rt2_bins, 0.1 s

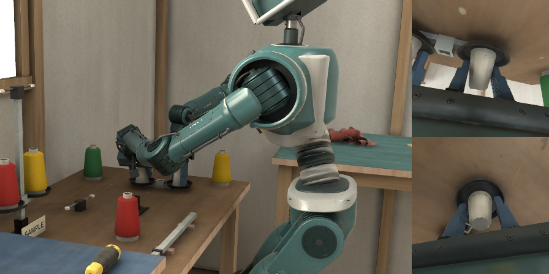R 384 -182 35, 0 1 -100, -72 69 1, 48. L 507 -171 42, 6 -69 -72, 100 9 0, 38. Base. Camera -166 1551 550, 25 -95 -20, -96 -27 4

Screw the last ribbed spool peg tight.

0 128 128 128 128 128 129 236 128 128 128 128 128 128 252 128 128 128
